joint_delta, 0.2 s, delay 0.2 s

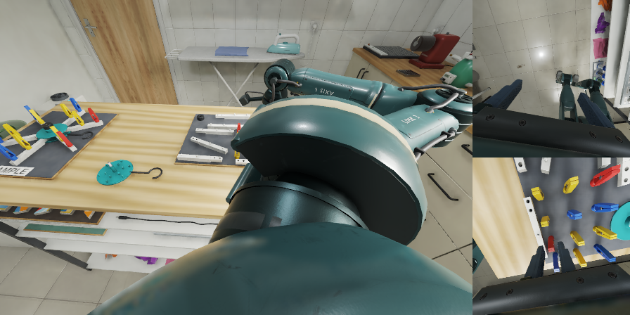R joints 96 131 -93 126 -93 92 -26, 162 -520 88, 1 0 -100, 37 -93 1, 26. L joints 125 85 -109 135 -77 99 -129, 292 319 165, 0 0 -100, 0 -100 0, 110. Torso joints 406. Base. Head -65 45. Camera 64 -74 457, 30 -64 -70, -90 -43 0

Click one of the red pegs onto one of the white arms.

R497510483502490484491500 B500500500
